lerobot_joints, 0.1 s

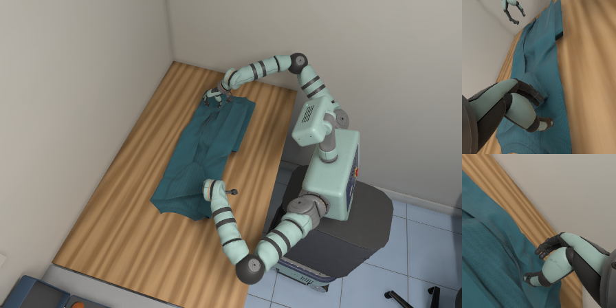R joints 137 59 -109 83 115 -63 60, 690 -143 927, -5 -1 -100, 98 17 -5, 39, tips 13 13 104, 18 65 105, 3 65 105. L joints 77 96 -44 121 121 -73 23, 509 258 867, -7 7 -99, -70 70 10, 35, tips 12 -16 104, 18 -63 105, 3 -63 105. Torso joints 87. Base. Camera 250 791 2061, 18 -52 -83, -91 -40 5
{"right_j1.pos": 137.1, "right_j2.pos": 58.7, "right_j3.pos": -109.0, "right_j4.pos": 83.1, "right_j5.pos": 115.3, "right_j6.pos": -63.1, "right_j7.pos": 60.5, "right_grip.pos": 49, "right_thumb_x.pos": 12.7, "right_thumb_y.pos": 13.2, "right_thumb_z.pos": 104.3, "right_index_x.pos": 17.8, "right_index_y.pos": 65.2, "right_index_z.pos": 105.1, "right_middle_x.pos": 3.5, "right_middle_y.pos": 65.4, "right_middle_z.pos": 105.2, "left_j1.pos": 76.9, "left_j2.pos": 96.0, "left_j3.pos": -44.0, "left_j4.pos": 121.1, "left_j5.pos": 121.2, "left_j6.pos": -72.5, "left_j7.pos": 23.2, "left_grip.pos": 43, "left_thumb_x.pos": 12.2, "left_thumb_y.pos": -15.9, "left_thumb_z.pos": 104.3, "left_index_x.pos": 17.8, "left_index_y.pos": -63.3, "left_index_z.pos": 105.5, "left_middle_x.pos": 3.5, "left_middle_y.pos": -63.1, "left_middle_z.pos": 105.5, "t1.pos": 86.9, "forward.pos": 0.0, "left.pos": 0.0, "turn_left.pos": 0.0}

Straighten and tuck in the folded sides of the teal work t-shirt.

{"right_j1.pos": 137.1, "right_j2.pos": 58.7, "right_j3.pos": -109.0, "right_j4.pos": 83.1, "right_j5.pos": 115.3, "right_j6.pos": -63.1, "right_j7.pos": 60.6, "right_grip.pos": 49, "right_thumb_x.pos": 12.7, "right_thumb_y.pos": 12.3, "right_thumb_z.pos": 104.6, "right_index_x.pos": 17.7, "right_index_y.pos": 65.2, "right_index_z.pos": 105.1, "right_middle_x.pos": 3.4, "right_middle_y.pos": 65.1, "right_middle_z.pos": 105.0, "left_j1.pos": 76.9, "left_j2.pos": 96.0, "left_j3.pos": -44.0, "left_j4.pos": 121.1, "left_j5.pos": 121.2, "left_j6.pos": -72.5, "left_j7.pos": 23.2, "left_grip.pos": 43, "left_thumb_x.pos": 12.3, "left_thumb_y.pos": -15.6, "left_thumb_z.pos": 104.3, "left_index_x.pos": 17.7, "left_index_y.pos": -63.4, "left_index_z.pos": 105.4, "left_middle_x.pos": 3.5, "left_middle_y.pos": -63.4, "left_middle_z.pos": 105.4, "t1.pos": 86.9, "forward.pos": 0.0, "left.pos": 0.0, "turn_left.pos": 0.0}
